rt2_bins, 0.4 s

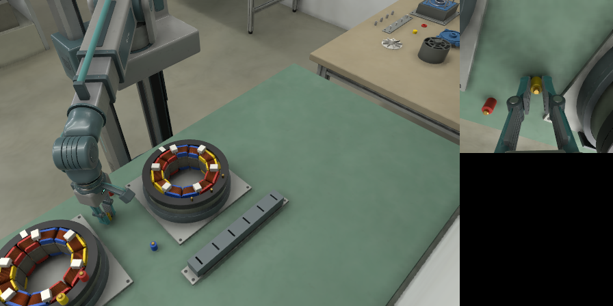R 486 -387 22, 0 0 -100, 50 -87 0, 15. Base. Camera 1066 -492 767, -51 47 -73, 69 73 -1

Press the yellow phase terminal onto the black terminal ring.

0 130 131 153 128 128 126 255 128 128 128
